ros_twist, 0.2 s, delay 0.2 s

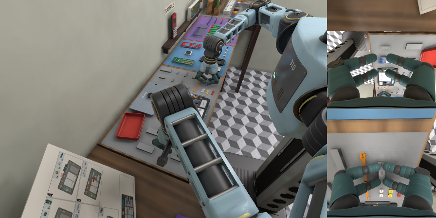R 344 -256 -4, 0 1 -100, -99 12 0, 3, tips 19 -9 109, 19 10 110, -19 10 110, -19 -9 109. L 380 246 131, -2 -14 -99, 99 -12 0, 16, tips 19 16 109, 19 -16 109, -19 -16 109, -19 15 109. Base. Camera 318 499 586, 24 -64 -73, -95 -30 -5

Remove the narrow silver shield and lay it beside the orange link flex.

right_twist: {linear: {x: 0.001, y: 0.001, z: -0.002}, angular: {x: 0.00, y: 0.00, z: 0.00}}
right_gripper: {position: 0.013}
right_thumb: {thumb_x: 0.000, thumb_y: -0.005, thumb_z: 0.000}
right_index: {index_x: 0.000, index_y: 0.006, index_z: -0.001}
right_middle: {middle_x: 0.000, middle_y: 0.006, middle_z: -0.002}
right_ring: {ring_x: 0.000, ring_y: 0.000, ring_z: 0.000}
left_twist: {linear: {x: 0.000, y: 0.000, z: 0.000}, angular: {x: 0.00, y: 0.00, z: 0.00}}
left_gripper: {position: 0.016}
left_thumb: {thumb_x: 0.000, thumb_y: 0.000, thumb_z: 0.000}
left_index: {index_x: 0.000, index_y: 0.000, index_z: 0.000}
left_middle: {middle_x: 0.000, middle_y: 0.000, middle_z: 0.000}
left_ring: {ring_x: 0.000, ring_y: 0.000, ring_z: 0.000}
cmd_vel: {linear: {x: 0.000, y: 0.000}, angular: {z: 0.00}}
